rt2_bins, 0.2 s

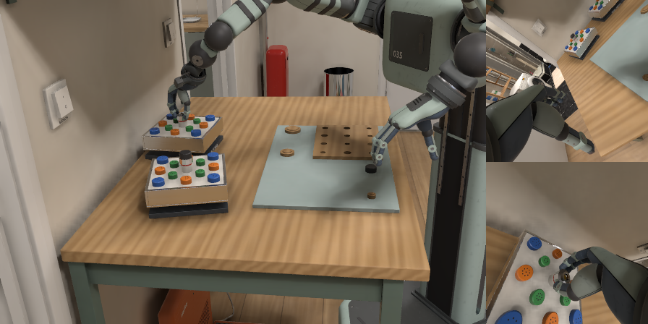R 620 -323 105, 0 -1 -100, 36 -93 1, 22, tips 11 23 104, 20 55 105, 6 60 105, -8 36 47. L 416 340 182, 0 0 -100, -90 44 -1, 81, tips 13 10 103, 18 -89 104, 3 -89 105, -11 -90 102. Base. Camera 1006 1014 563, -35 -84 -40, -91 41 -5

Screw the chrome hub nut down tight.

0 126 128 128 128 128 187 185 128 128 128 128 128 128 128 129 128 128 128 128 127 128 128 128 128 128 0 128 128 128 128 128 128 128 128 128 128 128 128 128 128 128
